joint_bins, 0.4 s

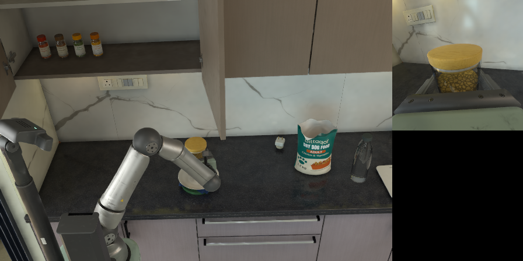R joints 52 32 -12 116 -82 -82 33, 467 -340 173, 94 29 -15, 29 -96 0, 92. Torso joints 424. Camera -1010 -435 1452, 79 5 -61, 2 -100 -5

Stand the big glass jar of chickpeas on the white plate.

129 138 129 128 131 126 118 191 128
